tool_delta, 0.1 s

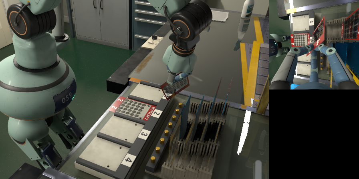R 128 428 689, -1 90 44, 52 38 -77, 0, tips 0 -9 146, 5 3 146, -5 3 146. Base. Camera 1428, 0 57 82, 100 -1 0

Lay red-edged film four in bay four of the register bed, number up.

R441495509516523523511t500516491i479488484m519489485 B500500500
